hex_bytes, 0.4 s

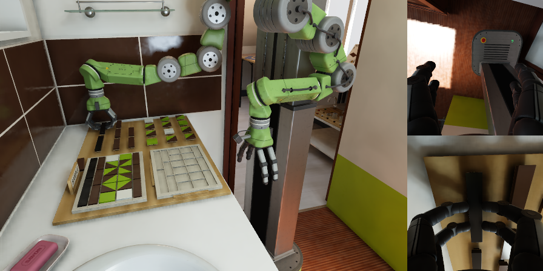R -452 434 1057, 0 100 0, 97 0 25, 17, tips 18 -16 130, 18 17 130, -18 18 130, -18 -15 130. L 166 450 736, 0 100 0, -41 0 91, 126, tips 18 74 147, 18 -74 147, -18 -74 147, -18 74 147. Base. Camera 456, -1 41 91, 100 2 0

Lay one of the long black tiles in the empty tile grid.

6BF8806C9800800800FCD8008008008008018008007FB8038008067FD8038057FF800800800000800800800800800800800800800800800800800800800
